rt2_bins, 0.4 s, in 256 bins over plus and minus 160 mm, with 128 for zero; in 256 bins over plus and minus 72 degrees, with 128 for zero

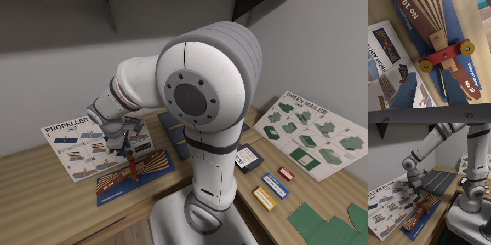R 370 232 186, 1 1 -100, -96 29 0, 38. Base. Camera -2 118 660, 64 -28 -71, -40 -92 0

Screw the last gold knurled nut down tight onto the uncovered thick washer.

0 117 119 147 128 128 128 167 128 128 128
